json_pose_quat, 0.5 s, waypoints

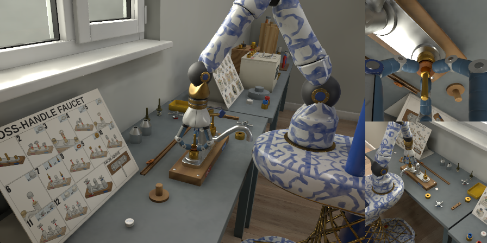R 408 149 87, 1 0 -100, -25 97 -1, 23, tips 0 -20 132, 17 9 132, -17 9 132. Base. Camera 127 1008 556, 33 -86 -38, -93 -37 5
{"arm": {"position": [0.408, 0.149, 0.087], "rotation": [0.007, -0.125, 0.992, -0.002], "gripper": 0.023, "thumb": [0.000, -0.020, 0.132], "index": [0.017, 0.009, 0.132], "middle": [-0.017, 0.009, 0.132]}, "base": [0.000, 0.000, 0.000]}

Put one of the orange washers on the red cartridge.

{"arm": {"position": [0.408, 0.149, 0.084], "rotation": [0.006, -0.125, 0.992, 0.000], "gripper": 0.020, "index": [0.016, 0.009, 0.131], "middle": [-0.016, 0.009, 0.131]}}
